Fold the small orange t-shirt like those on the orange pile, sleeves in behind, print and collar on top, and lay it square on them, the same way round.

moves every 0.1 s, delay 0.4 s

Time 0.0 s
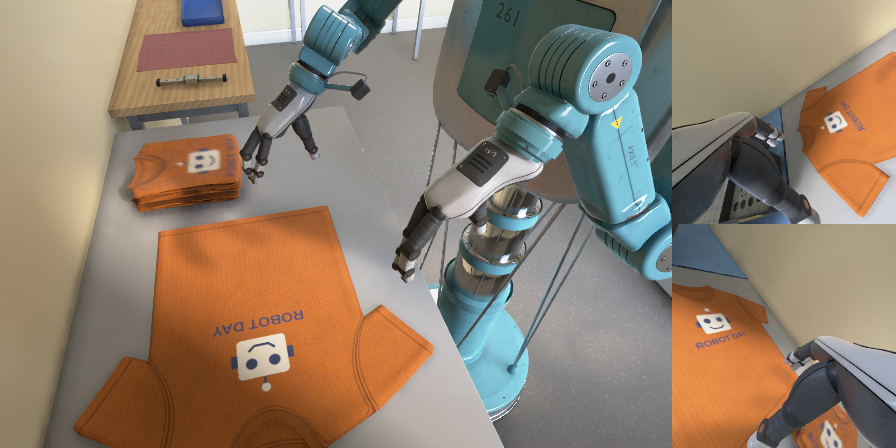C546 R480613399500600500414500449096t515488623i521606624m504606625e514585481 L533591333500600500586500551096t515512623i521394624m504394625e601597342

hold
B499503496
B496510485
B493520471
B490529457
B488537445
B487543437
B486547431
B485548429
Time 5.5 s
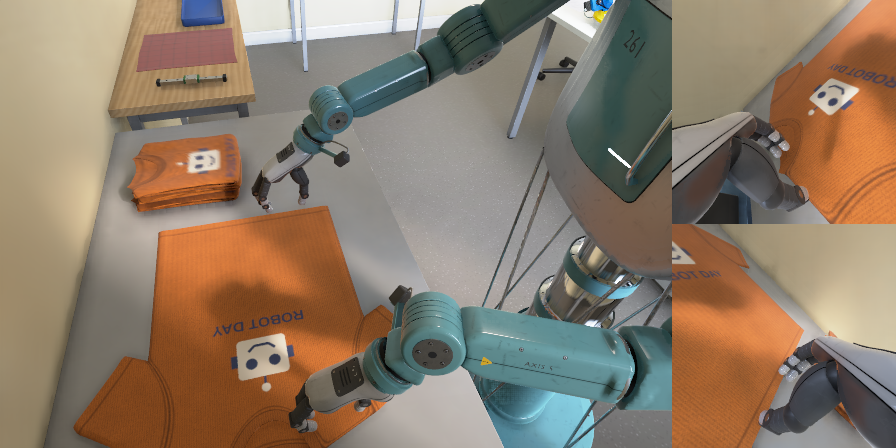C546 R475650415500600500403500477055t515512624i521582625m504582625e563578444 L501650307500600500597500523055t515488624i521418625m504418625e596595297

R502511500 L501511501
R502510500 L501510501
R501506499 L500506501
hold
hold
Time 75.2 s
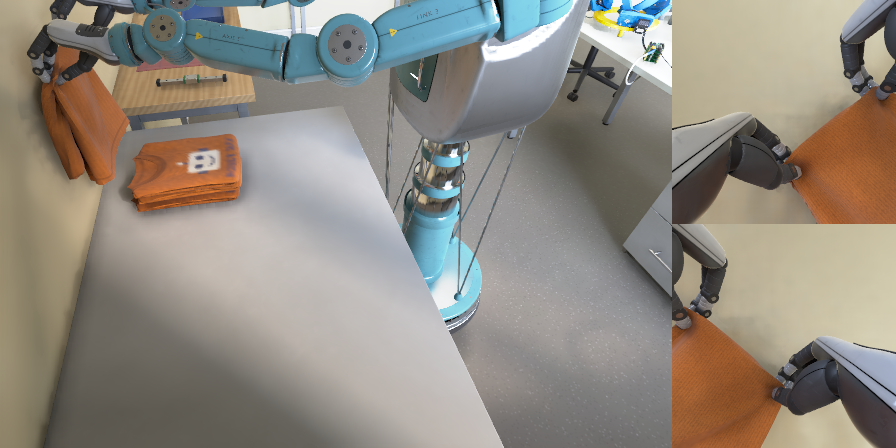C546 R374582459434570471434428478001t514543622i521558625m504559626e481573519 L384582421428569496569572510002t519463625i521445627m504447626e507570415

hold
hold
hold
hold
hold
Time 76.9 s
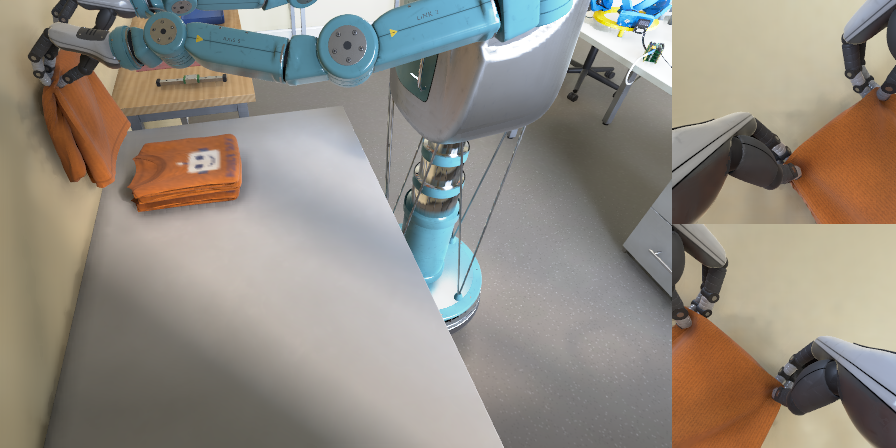C546 R374584459434569470434428478001t514543622i521558625m504559626e482574519 L384584420428569497569572510002t519463625i521445627m504447626e507571415

R503513501e502507502 L503513500
R506512502e502512507 L506512501e506513492
R510511503e503518512 L510510502e509518486
R514511503e505521515 L514511503e512522485
R515510503e506521515 L515510503e513522486
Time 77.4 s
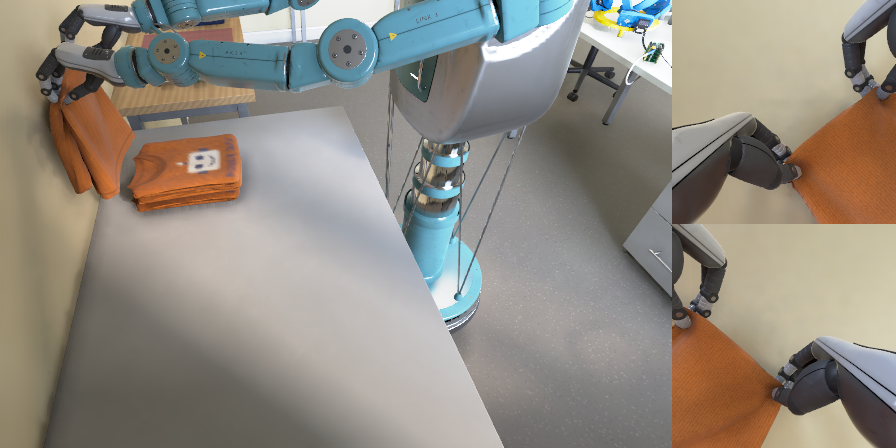C546 R375591458434569471434428479001t514543622i521558625m504559626e482575518 L384591419428569497569572509002t519463625i521445627m504447626e507572416

R515508503 L514508504
R514508504 L514508504
R513508504 L514508503
R513508503 L514508503500500501500
R513507503 L514507503
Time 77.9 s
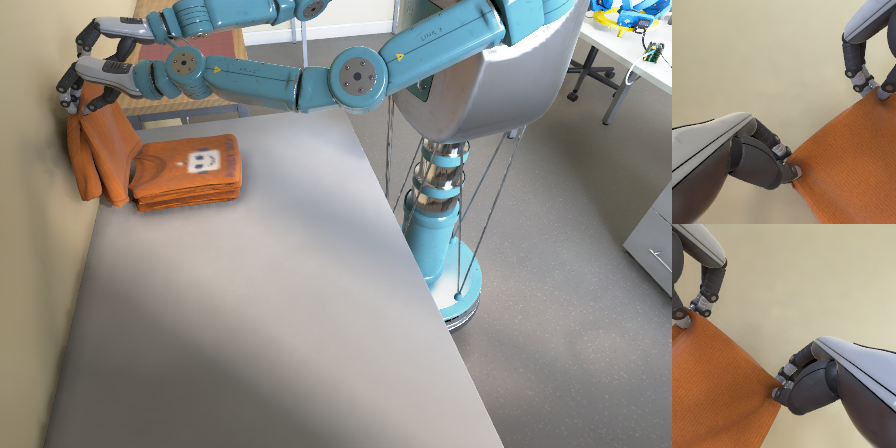C546 R380597459434569471434428479001t514543622i521558625m504559626e484584524 L388597420428569497569572509002t519463625i521445627m504447626e512582410

R514507504500500501500 L514507503500500501500
R515507504 L514507503
R515507504499500501500 L514507503499500501500
R515506504 L515506504
R515505503500500501500 L515506504500500501500
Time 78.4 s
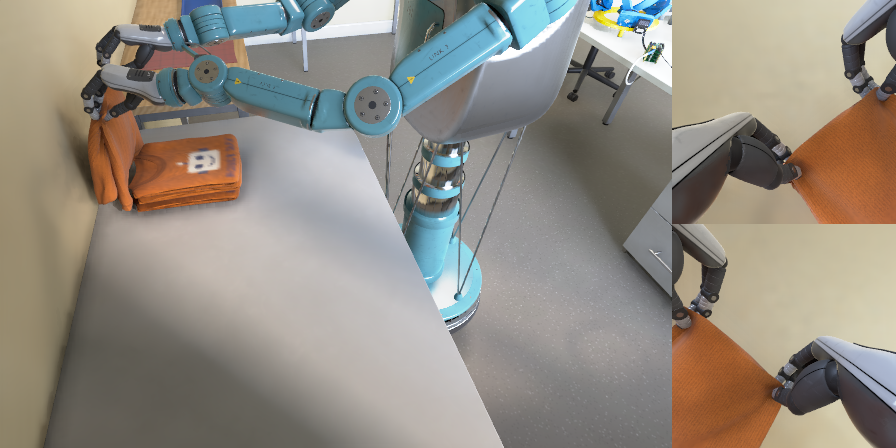C546 R387601460434569471434428479001t514543622i521558625m504559626e488592530 L396601422428569497568572509002t519463625i521445627m504447626e518591406

R514504503500500502500 L514504504500500502500
R511504503 L511503502
R507503502 L507502501
R503501501 L504501501
hold
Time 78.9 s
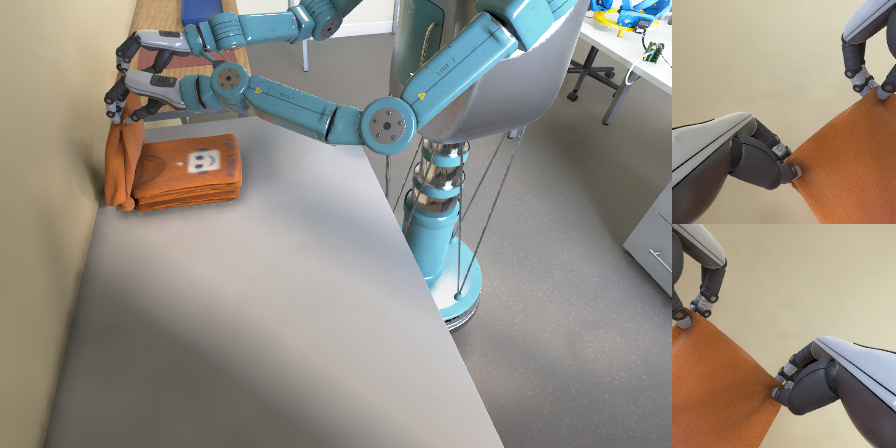C546 R395604463433568470435427479001t514543622i521558625m504559626e493600535 L404604424427568497567573509002t519463625i521445627m504447626e525598404

hold
hold
hold
hold
L500500500
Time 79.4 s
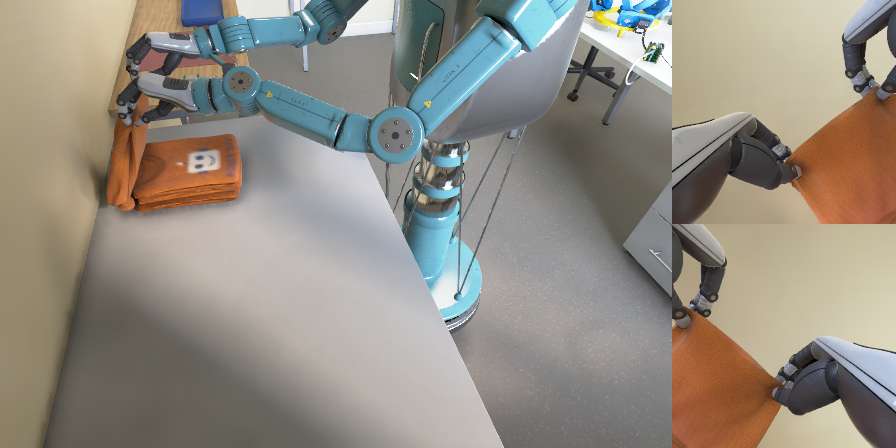C546 R399605464432567470436426479001t514543622i521558625m504559626e495602537 L408605425426567497566574509002t519463625i521445627m504447626e528601403

hold
R502500500 L501500501
R504501501 L504501501
R507502502500501501500e503504505 L507502502500500501500
R510502502 L509503502
R512503502499500501500 L511504503500500501500e509507496
R514505504499500501500 L514505503500500501500e511508495
R515506504 L515507503500500502500
R516507503500501501500 L516507504
R516508503500500502500 L516508504
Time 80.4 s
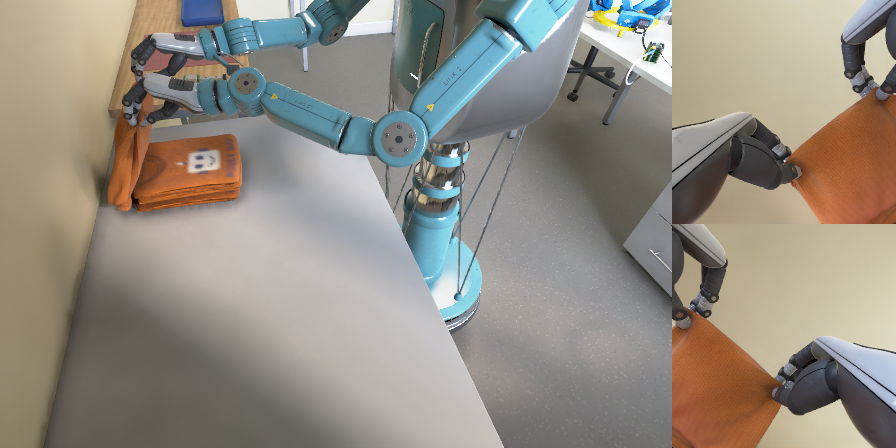C546 R402606464431566471437425480001t514543622i521558625m504559626e497604538 L410606425425566497566575509002t519463625i521445627m504447626e530603403

R516509504 L515509504500501501500
R515510504499500501500 L515510504
R514511503 L515510504500500502500
R514512503500500501500 L514511503
R514512503500500501500 L513512503
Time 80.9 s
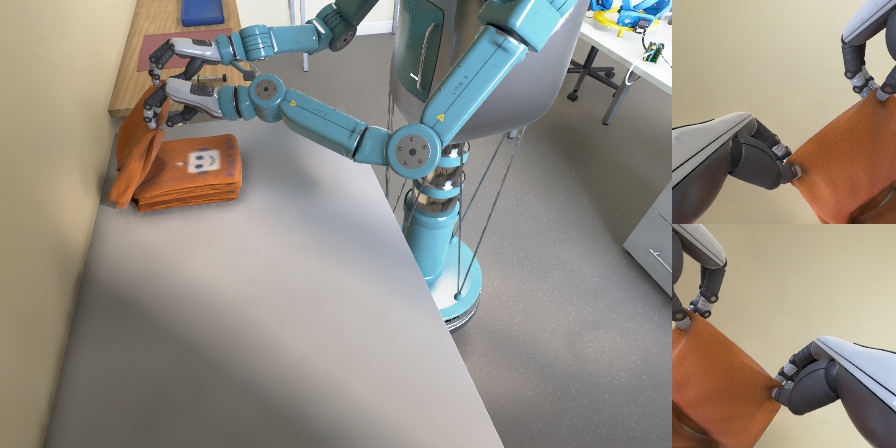C546 R410609466429564471438424481001t514543622i521558625m504559626e503610542 L418609427424565497564576509002t519463625i521445627m504447626e537608402

R513514503500500501500 L513514503499500501500
R513514503499500501500 L513514504
R512515503499500501500 L512515504500500501500
R512515503500500501500e511505505 L511515503500500501500e514507506
R511515502500500501500e505502508 L511516502500500501500e513507506
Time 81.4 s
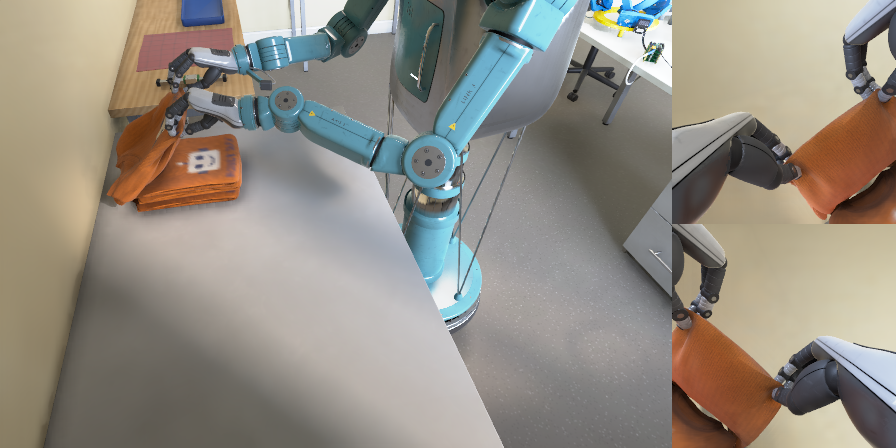C546 R417615468428563470440423481001t514543622i521558625m504559626e510615544 L426615429422563497563577509002t519463625i521445627m504447626e545614404

R510515502500500502500e506502507 L510515502500500502500e513507508
R509517503e510504503 L509516503e512506508
R509516502499500501500e512505500 L509516503500500501500e510504503
R508515501499500501500e511505499 L509516502500500501500e508502499
R508515501e506502502 L508515501500500501500e506501497
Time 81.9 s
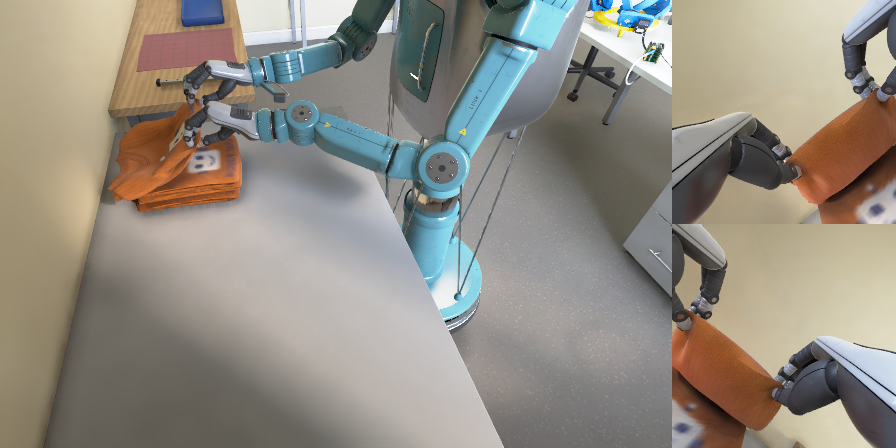C546 R424623469427561470441421482001t514543622i521558625m504559626e517618546 L432623431421562497561579508002t519463625i521445627m504447626e552618407

R506514502500500501500e501500505 L506513501499500501500e504501498
R505512502e499499505 L504512501499500501500e504502502
R503510501e500500502 L503510501500500501500e504502504
R502507501e501500500 L503507501
R502504500500500501500e501500500
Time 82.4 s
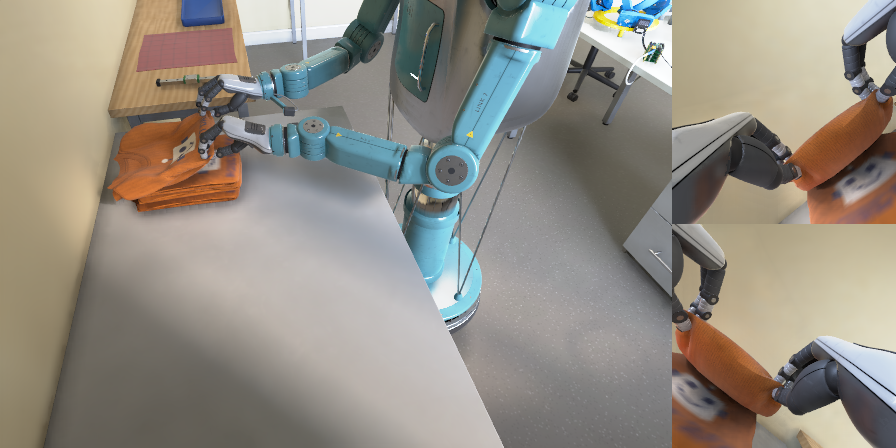C546 R428630470426560469443420482001t514543622i521558625m504559626e522620547 L436630432420560497560580508002t519463625i521445627m504447626e557620408

hold
hold
L500500500
hold
hold
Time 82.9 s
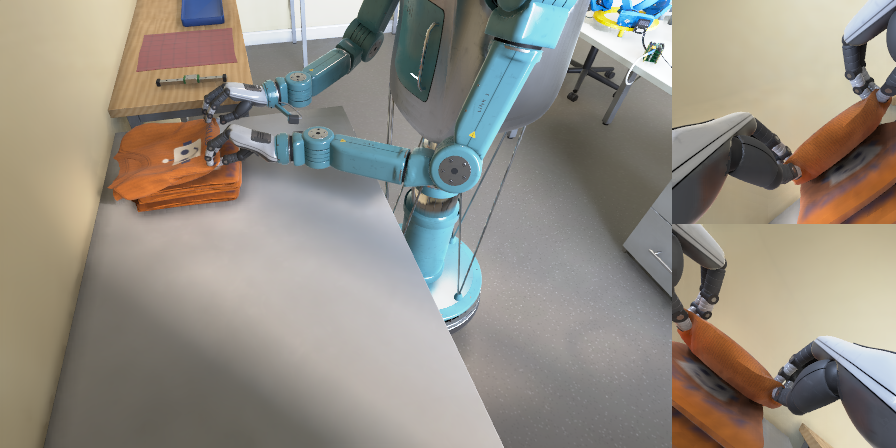C546 R430635471425559469444419482001t514543622i521558625m504559626e522620549 L438635432419559497558581508002t519463625i521445627m504447626e559621410

hold
R501500501 L501501500500500501500
R502501501 L503502500
R504503502 L505503500
R505503503499500500500 L506503501500500501500
R506504503 L507504501
R506505502 L506504501
R506505502500500501500 L506504501499500501500
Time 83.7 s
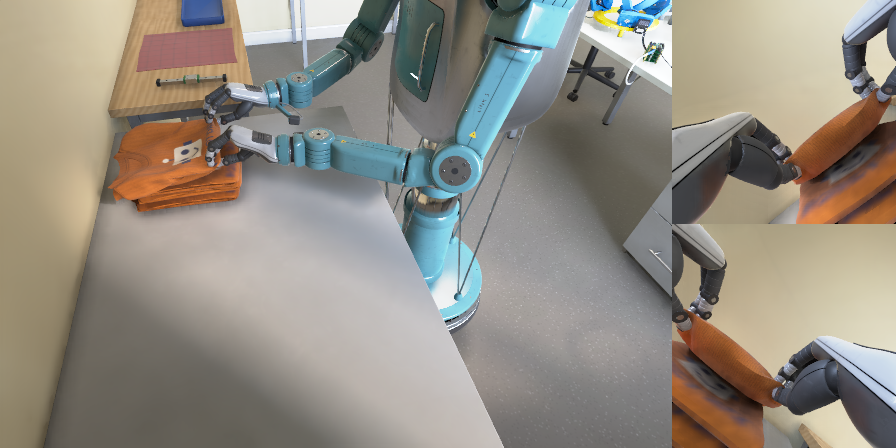C546 R430636471425558469444419482001t514543622i521558625m504559626e522620549 L438636432419558497558581508002t519463625i521445627m504447626e559621410

R506505502 L506505501
R506506502 L506506501
R505506501500500501500 L505506501500500501500
R504506501 L504506501
R504506501499500501500 L504507501
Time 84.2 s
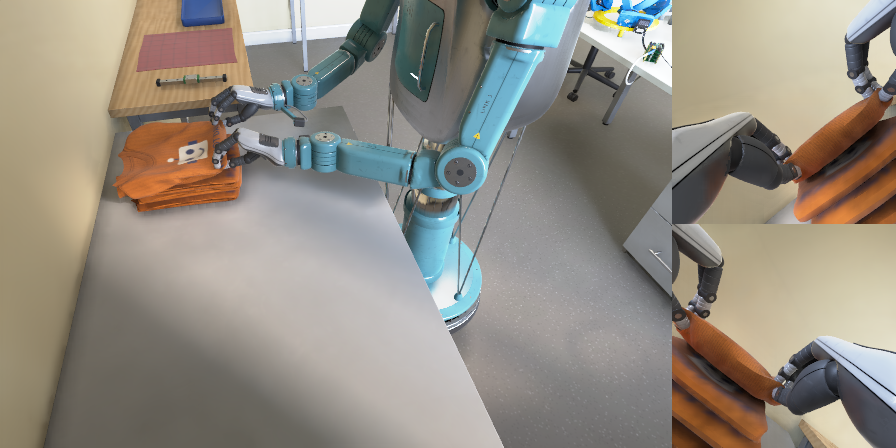C546 R433638472425558469445418483001t514543622i521558625m504559626e524621550 L442638433418557496557582507002t519463625i521445627m504447626e562622409

R504507501 L504507501500500501500
R504507501 L504506501
R503505501 L503505500
R502504501 L502506500
hold
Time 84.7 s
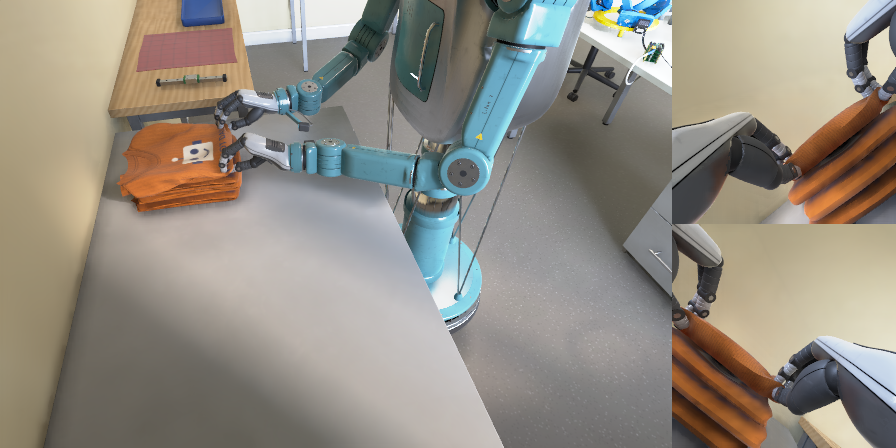C546 R435641473424556468446418483001t514543622i521558625m504559626e526621551 L444641433417556496556583507002t519463625i521445627m504447626e564622409

hold
hold
hold
hold
Ri500499499m500506500
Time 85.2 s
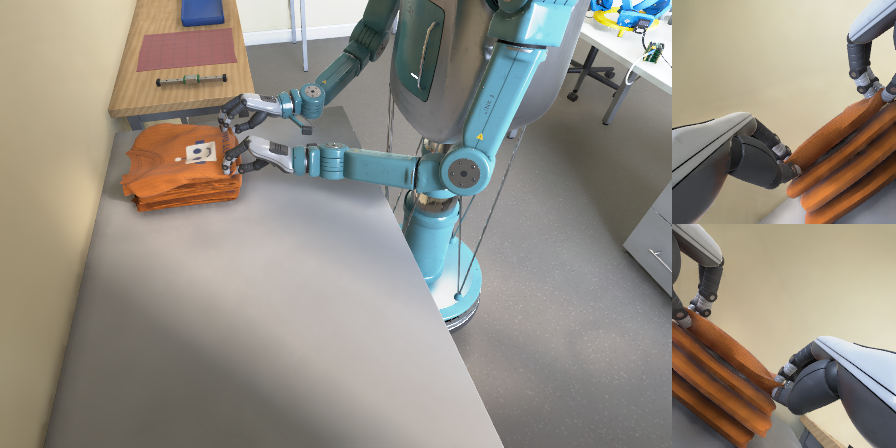C546 R437643473424556468446417484001t514543622i521558625m504559626e526621551 L445643434417555496555583507002t519462625i521444627m504446626e564622408

Ri500507500m501507499
Rm501507499
Ri499507499m500508499
R499500500i500508499m500509499
Ri500509500m500509500
Rm500507500
Ri500503500
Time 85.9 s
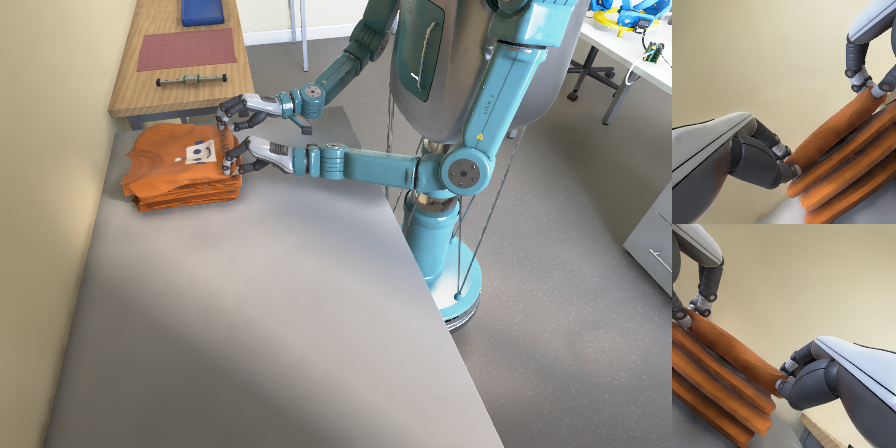C546 R437643473424556468446417484000t516554619i521569626m504568626e526621551 L445643434417555496555583507002t519462625i521444627m504447626e564622408

hold
hold
hold
hold
R500500499
hold
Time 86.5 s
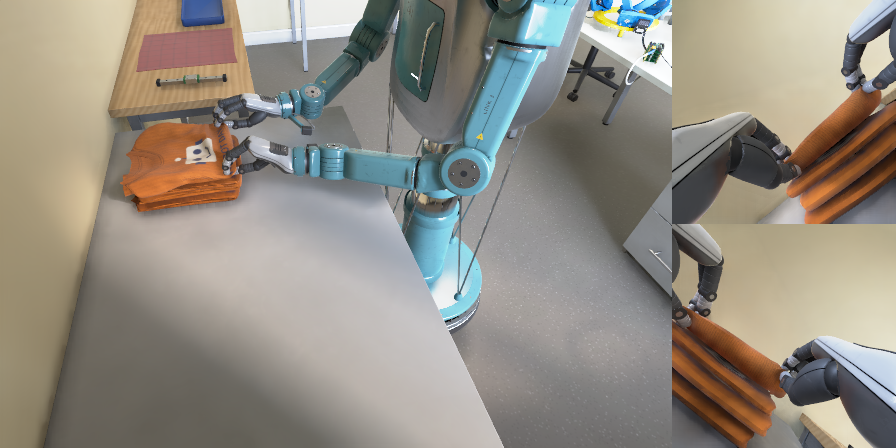C546 R437643473424556468446417484001t518564612i521580626m504580625e526621551 L445643434417555496555583507002t519462625i521444627m504447626e564622408

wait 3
Li499493501m500493500
hold
Li499493501m501493500
Li500493500m501493499
Li501493500m501493499
Li501493499m500493498
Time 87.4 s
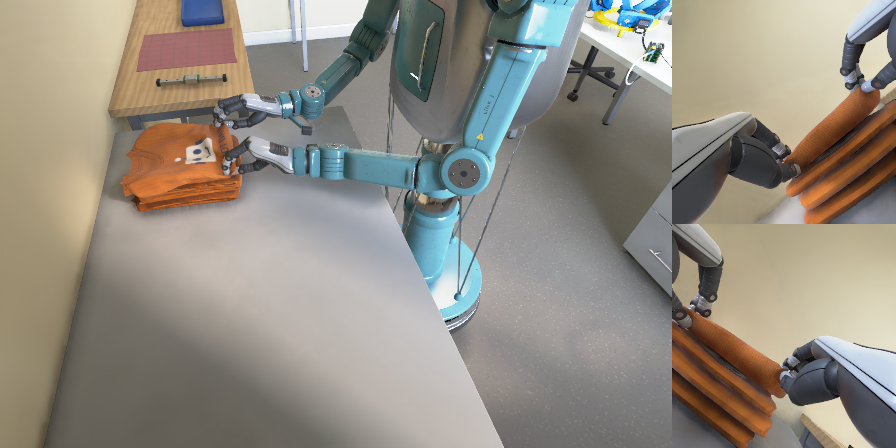C546 R437643473424556468446417484001t518564612i521580626m504580625e526621551 L446643434417555496555583507002t519457624i521438628m504441626e564622408

Li501493499m500493498
Li500493499m500494499
Li500494498
Li500497499
Li500500499
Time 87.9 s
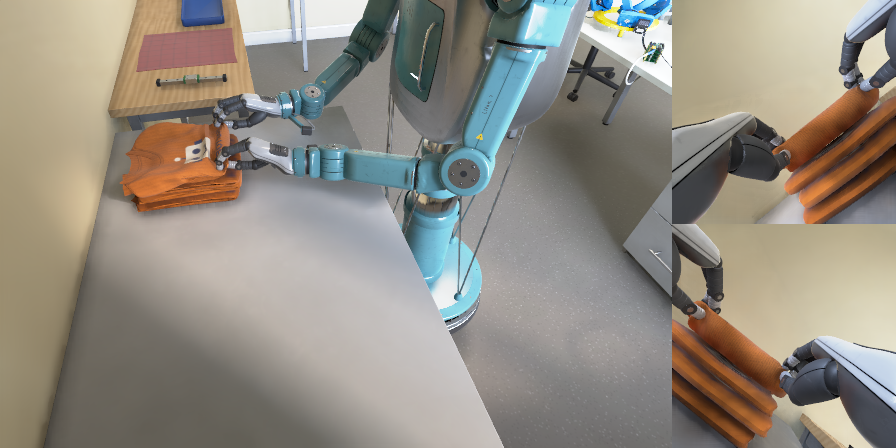C546 R437643473424556468446417484001t518564612i521580626m504580625e526621551 L446643434417556496555583507001t519438615i521419629m504424626e564622408

Li500504499
hold
L501500500i500505499
R501500500501500501500 L502499501i500505499
R503499501 L503498501500499500500
R505498502 L505497501
R506497502 L507497501
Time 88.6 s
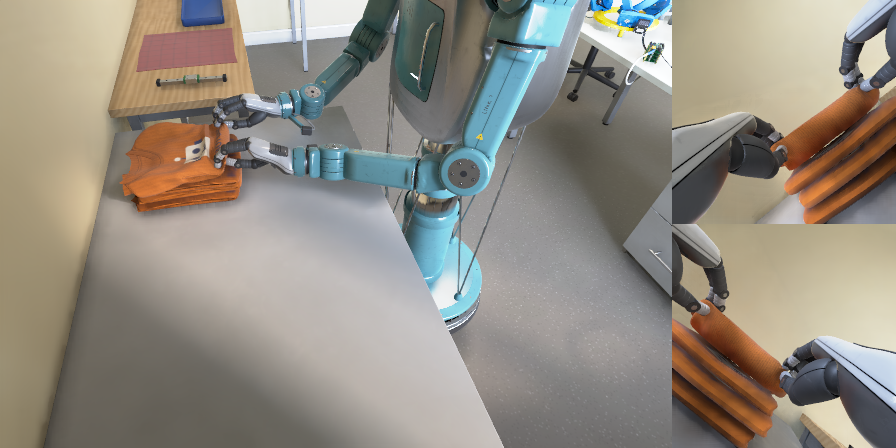C546 R437643473424556468446417484001t518564612i521580626m504580625e526621551 L446643434417556496555583507001t519433611i521415626m504419626e564622408

R507497502 L508497501
R508497503 L508497501
R509498504 L509498502
R509498503 L509498502
R509498502 L509498502501500499500
